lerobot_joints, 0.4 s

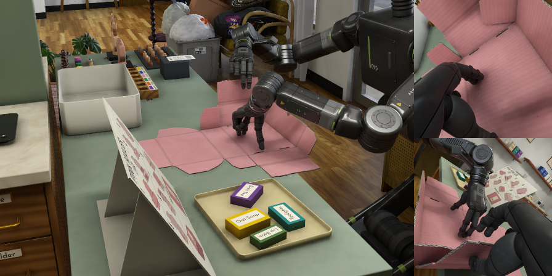R joints 57 46 -32 106 97 -63 -29, 515 -129 123, 16 41 -90, 33 83 44, 39, tips 15 19 124, 24 73 125, 6 73 125, -10 40 67, -21 39 59. L joints 72 25 -55 81 84 -74 -36, 563 47 14, 2 -3 -100, -18 98 -4, 96, tips 16 12 122, 24 -105 124, 6 -106 125, -10 -40 66, -22 -39 60. Torso joints 184. Base. Camera 1069 1411 636, -24 -89 -39, -96 27 -3
{"right_j1.pos": 57.1, "right_j2.pos": 46.3, "right_j3.pos": -31.5, "right_j4.pos": 105.6, "right_j5.pos": 96.8, "right_j6.pos": -62.9, "right_j7.pos": -29.4, "right_grip.pos": 40, "right_thumb_x.pos": 14.5, "right_thumb_y.pos": 19.5, "right_thumb_z.pos": 124.3, "right_index_x.pos": 23.6, "right_index_y.pos": 72.7, "right_index_z.pos": 125.2, "right_middle_x.pos": 6.0, "right_middle_y.pos": 73.4, "right_middle_z.pos": 124.8, "right_ring_x.pos": -9.8, "right_ring_y.pos": 40.1, "right_ring_z.pos": 66.5, "right_little_x.pos": -20.9, "right_little_y.pos": 38.8, "right_little_z.pos": 59.2, "left_j1.pos": 72.4, "left_j2.pos": 25.5, "left_j3.pos": -54.8, "left_j4.pos": 80.9, "left_j5.pos": 83.7, "left_j6.pos": -74.2, "left_j7.pos": -36.1, "left_grip.pos": 100, "left_thumb_x.pos": 15.8, "left_thumb_y.pos": 12.4, "left_thumb_z.pos": 122.1, "left_index_x.pos": 23.8, "left_index_y.pos": -105.4, "left_index_z.pos": 124.0, "left_middle_x.pos": 6.1, "left_middle_y.pos": -106.4, "left_middle_z.pos": 125.1, "left_ring_x.pos": -9.7, "left_ring_y.pos": -39.9, "left_ring_z.pos": 65.8, "left_little_x.pos": -21.5, "left_little_y.pos": -38.7, "left_little_z.pos": 60.0, "t1.pos": 183.9, "forward.pos": 0.0, "left.pos": 0.0, "turn_left.pos": 0.0}

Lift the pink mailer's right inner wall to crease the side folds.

{"right_j1.pos": 67.3, "right_j2.pos": 35.2, "right_j3.pos": -42.8, "right_j4.pos": 103.4, "right_j5.pos": 85.3, "right_j6.pos": -68.7, "right_j7.pos": -18.5, "right_grip.pos": 38, "right_thumb_x.pos": 14.8, "right_thumb_y.pos": 21.9, "right_thumb_z.pos": 123.7, "right_index_x.pos": 23.6, "right_index_y.pos": 72.8, "right_index_z.pos": 125.1, "right_middle_x.pos": 6.0, "right_middle_y.pos": 73.5, "right_middle_z.pos": 124.8, "right_ring_x.pos": -9.8, "right_ring_y.pos": 40.2, "right_ring_z.pos": 66.7, "right_little_x.pos": -20.6, "right_little_y.pos": 38.8, "right_little_z.pos": 59.0, "left_j1.pos": 72.4, "left_j2.pos": 25.1, "left_j3.pos": -56.0, "left_j4.pos": 80.3, "left_j5.pos": 83.0, "left_j6.pos": -75.1, "left_j7.pos": -35.8, "left_grip.pos": 92, "left_thumb_x.pos": 19.4, "left_thumb_y.pos": 9.5, "left_thumb_z.pos": 123.5, "left_index_x.pos": 23.8, "left_index_y.pos": -105.3, "left_index_z.pos": 124.0, "left_middle_x.pos": 8.2, "left_middle_y.pos": -99.4, "left_middle_z.pos": 128.1, "left_ring_x.pos": -9.7, "left_ring_y.pos": -39.9, "left_ring_z.pos": 65.7, "left_little_x.pos": -21.0, "left_little_y.pos": -38.7, "left_little_z.pos": 60.2, "t1.pos": 183.2, "forward.pos": 0.2, "left.pos": -0.2, "turn_left.pos": 0.0}
